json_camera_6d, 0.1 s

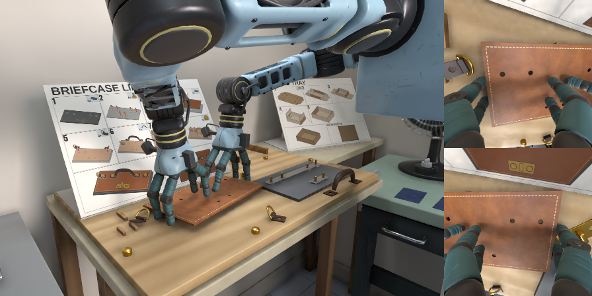R 12 81 756, -8 99 15, 61 -7 79, 112, tips 19 -66 131, 19 67 130, -19 67 131, -19 -66 131. L -82 113 638, 11 91 39, 59 -38 71, 95, tips 19 55 131, 19 -56 131, -19 -56 131, -19 55 131. Base. Camera 314, -1 -97 -26
{"right": {"position": [0.012, 0.081, 0.756], "rotation": [-0.792, -0.148, 0.592, 0.606, -0.070, 0.792], "gripper": 0.112, "thumb": [0.019, -0.066, 0.131], "index": [0.019, 0.067, 0.130], "middle": [-0.019, 0.067, 0.131], "ring": [-0.019, -0.066, 0.131]}, "left": {"position": [-0.082, 0.113, 0.638], "rotation": [-0.797, -0.149, 0.586, 0.594, -0.376, 0.711], "gripper": 0.095, "thumb": [0.019, 0.055, 0.131], "index": [0.019, -0.056, 0.131], "middle": [-0.019, -0.056, 0.131], "ring": [-0.019, 0.055, 0.131]}, "base": [0.000, 0.000, 0.000]}

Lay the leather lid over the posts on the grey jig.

{"right": {"position": [0.011, 0.081, 0.754], "rotation": [-0.792, -0.148, 0.592, 0.605, -0.068, 0.793], "gripper": 0.112, "thumb": [0.019, -0.067, 0.131], "index": [0.019, 0.067, 0.130], "middle": [-0.019, 0.066, 0.131], "ring": [-0.019, -0.067, 0.131]}, "left": {"position": [-0.080, 0.113, 0.640], "rotation": [-0.796, -0.149, 0.587, 0.594, -0.378, 0.710], "gripper": 0.093, "thumb": [0.019, 0.055, 0.131], "index": [0.019, -0.055, 0.131], "middle": [-0.019, -0.055, 0.131], "ring": [-0.019, 0.055, 0.131]}, "base": [0.000, 0.000, 0.000]}
